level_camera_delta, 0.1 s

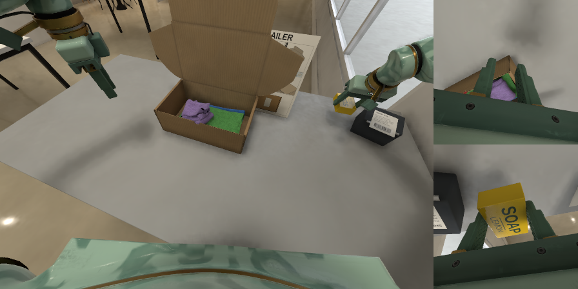R 486 366 430, 13 92 36, -94 0 33, 55. L -279 233 332, 1 100 0, -45 0 90, 30. Base. Head 3 56. Camera 476, 0 83 56, 100 0 0

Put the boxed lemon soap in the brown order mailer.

R477472479500502500497 L500500500 B500500500
